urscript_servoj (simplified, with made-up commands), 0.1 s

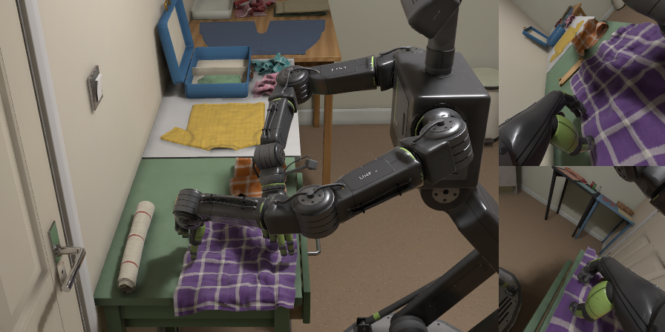R joints 81 9 -102 87 100 -41 -18, 381 131 820, -13 1 -99, 0 100 1, 45, tips 15 17 124, 24 77 125, 6 77 125, -10 40 66, -21 39 60. L joints 72 25 -79 49 110 -62 -79, 613 134 813, 14 -1 -99, -3 100 -1, 45, tips 15 -17 124, 24 -77 125, 6 -77 125, -10 -40 66, -21 -39 60. Torso joints 385. Base. Camera 398 1498 1828, 4 -87 -50, -100 -3 -3
right: servoj([1.4050, 0.1626, -1.7883, 1.5223, 1.7431, -0.7137, -0.3167])
right: rq_move(135)
right: set_thumb([0.015, 0.017, 0.124])
right: set_index([0.024, 0.077, 0.125])
right: set_middle([0.006, 0.077, 0.125])
right: set_ring([-0.010, 0.040, 0.066])
right: set_little([-0.021, 0.039, 0.060])
left: servoj([1.2550, 0.4390, -1.3705, 0.8542, 1.9271, -1.0897, -1.3820])
left: rq_move(135)
left: set_thumb([0.015, -0.017, 0.124])
left: set_index([0.024, -0.077, 0.125])
left: set_middle([0.006, -0.077, 0.125])
left: set_ring([-0.010, -0.040, 0.066])
left: set_little([-0.021, -0.039, 0.060])
set_torso([0.385])
set_base([0.000, 0.000, 0.0000])

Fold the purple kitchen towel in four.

right: servoj([1.3862, 0.1549, -1.7943, 1.5082, 1.7322, -0.7044, -0.3228])
right: rq_move(136)
right: set_thumb([0.015, 0.016, 0.125])
right: set_index([0.023, 0.077, 0.126])
left: servoj([1.2435, 0.4236, -1.3655, 0.8250, 1.9264, -1.0868, -1.4027])
left: set_thumb([0.015, -0.016, 0.124])
left: set_index([0.024, -0.077, 0.126])
set_base([0.000, 0.000, -0.0003])
